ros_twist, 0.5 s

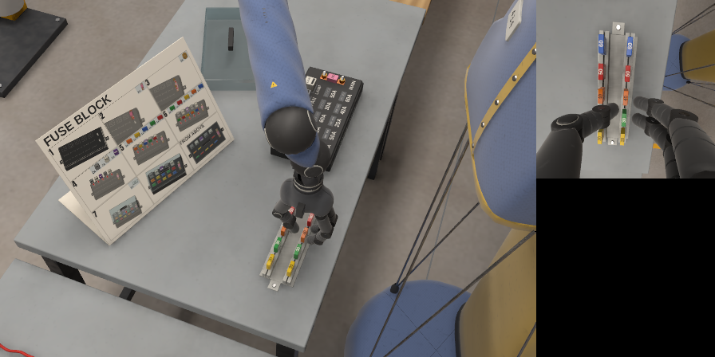R 453 32 74, 0 0 -100, -97 25 1, 22, tips 0 -23 177, 15 22 178, -15 22 178. Base. Camera 462 737 1251, 6 -58 -81, -99 -10 0

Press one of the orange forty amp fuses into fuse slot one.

twist: {linear: {x: -0.004, y: -0.013, z: -0.056}, angular: {x: 0.00, y: -0.01, z: 0.02}}
gripper: {position: 0.015}
thumb: {thumb_x: 0.000, thumb_y: 0.007, thumb_z: -0.001}
index: {index_x: 0.000, index_y: -0.006, index_z: -0.001}
middle: {middle_x: 0.000, middle_y: -0.007, middle_z: -0.001}
cmd_vel: {linear: {x: 0.000, y: 0.000}, angular: {z: 0.000}}
